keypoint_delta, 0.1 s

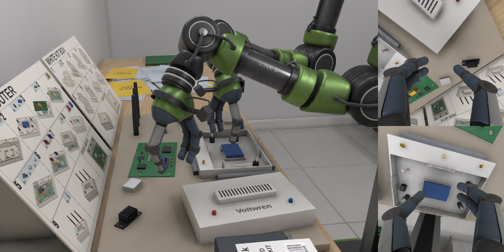R 86 355 831, -4 100 -3, -41 1 91, 62, tips 0 -41 146, 12 39 147, -12 39 147. L -34 324 620, -1 100 0, -68 -1 -73, 48, tips 0 33 145, 12 -32 146, -12 -32 146. Base. Camera 435, -1 38 93, 100 1 0

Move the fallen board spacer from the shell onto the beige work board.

R525499464523492483471502458t500499500i500501500m500500500 L499501497497500497503501503t500500500i500500500m500500500 B500500500
